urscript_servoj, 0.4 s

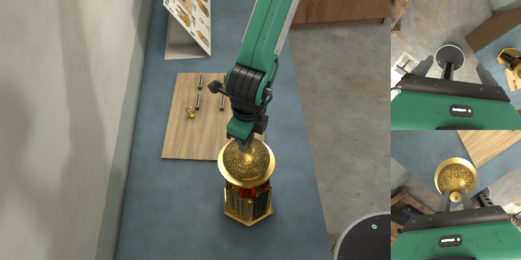R joints -13 126 -17 119 -67 49 -89, 418 -509 278, -1 -1 -100, -95 -31 1, 27. L joints 107 16 -94 102 -74 88 -95, 500 -27 400, 0 0 -100, 0 -100 0, 110. Torso joints 805. Base. Camera 788 -156 1026, -33 -50 -80, -75 65 -10
servoj([-0.2204, 2.2036, -0.2936, 2.0691, -1.1737, 0.8561, -1.5576]) # right
rq_move(192) # right
servoj([1.8707, 0.2816, -1.6360, 1.7769, -1.2884, 1.5316, -1.6604]) # left
rq_move(0) # left
set_torso([0.805])
set_base([0.000, 0.000, 0.0000])

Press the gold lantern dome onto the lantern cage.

servoj([-0.3608, 2.2044, -0.1836, 2.0669, -1.2165, 0.8078, -1.4676]) # right
rq_move(255) # right
servoj([1.8713, 0.2815, -1.6356, 1.7794, -1.2881, 1.5311, -1.6578]) # left
set_base([0.000, 0.000, 0.0001])
